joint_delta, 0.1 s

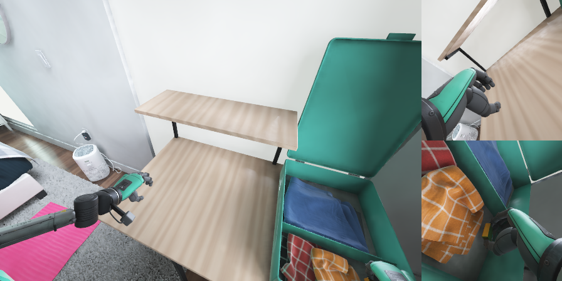R joints 54 93 -115 118 -4 -46 93, 241 -465 40, -14 -29 -95, 97 -22 -8, 33, tips 16 26 124, 21 75 125, 4 73 125, -13 69 122, -27 71 110. L joints -8 77 -30 117 -15 -23 80, 431 302 135, 37 -2 -93, -90 26 -36, 40, tips 15 -19 124, 21 -74 125, 4 -75 125, -13 -74 122, -28 -77 109. Torso joints 365. Base. Head 6 37. Camera 98 9 675, 77 8 -63, 11 -99 0

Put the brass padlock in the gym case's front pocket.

R496490497490493500511485t502524492i499480495m501494499r500500500l500500500 L500500500500500500500501t500500500r500500500l500500500 B500500500 E500501
